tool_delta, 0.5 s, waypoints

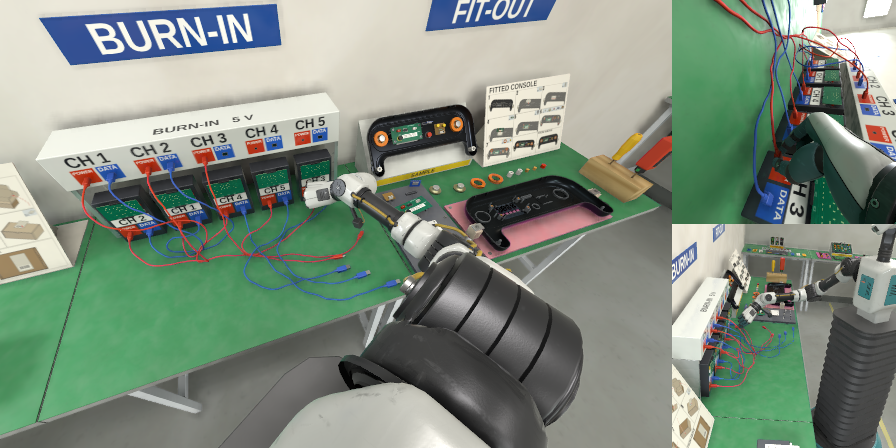R -67 634 640, -23 69 69, -95 0 -32, 1, tips 16 35 124, 16 56 126, 6 46 63, -10 43 56, -22 41 51. Base. Head -49 49. Camera 688, 1 76 65, 100 -2 0

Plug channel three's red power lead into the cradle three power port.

R498500511499500499499t499507498i501491497m500499501r500500500l501499501 B500500500
